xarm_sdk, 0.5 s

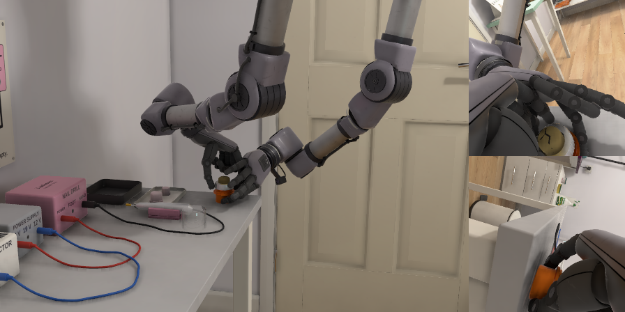R 353 72 17, 55 73 -41, -79 62 4, 68, tips 20 36 125, 24 86 126, 5 153 102, -20 145 97, -43 116 92. L 343 75 45, -18 8 -98, 40 92 0, 31, tips 15 -14 124, 23 -78 126, 5 -43 74, -11 -40 65, -27 -38 59. Base. Camera -679 1114 455, 67 -70 -23, -72 -69 0
right.set_servo_cartesian([352.7, 72.0, 17.4, 174.4, 65.7, -133.3])
right.set_gripper_position(604)
right.move_thumb(19.8, 36.2, 125.2)
right.move_index(24.0, 85.8, 125.8)
right.move_middle(5.0, 153.1, 101.8)
right.move_ring(-20.1, 144.6, 97.4)
right.move_little(-42.9, 116.3, 92.2)
left.set_servo_cartesian([342.8, 75.5, 45.4, -179.9, -11.2, 156.3])
left.set_gripper_position(276)
left.move_thumb(14.7, -14.4, 124.3)
left.move_index(23.3, -78.0, 125.6)
left.move_middle(5.0, -43.1, 73.8)
left.move_ring(-11.3, -39.6, 65.4)
left.move_little(-27.0, -37.5, 58.8)
base.move(0.0, 0.0, 0.0)

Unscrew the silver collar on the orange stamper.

right.set_servo_cartesian([352.4, 71.9, 17.0, 174.5, 65.7, -133.2])
right.set_gripper_position(472)
right.move_thumb(22.3, 55.5, 119.0)
right.move_index(22.4, 66.2, 124.1)
right.move_middle(5.0, 152.5, 102.4)
right.move_ring(-19.8, 144.6, 97.5)
right.move_little(-43.4, 117.0, 91.4)
left.set_servo_cartesian([341.3, 74.7, 46.8, -179.9, -11.8, 141.9])
left.set_gripper_position(279)
left.move_thumb(14.3, -14.2, 124.3)
left.move_index(22.9, -78.6, 125.6)
left.move_middle(5.0, -43.1, 74.0)
left.move_ring(-11.5, -40.0, 64.9)
left.move_little(-27.4, -37.6, 58.8)
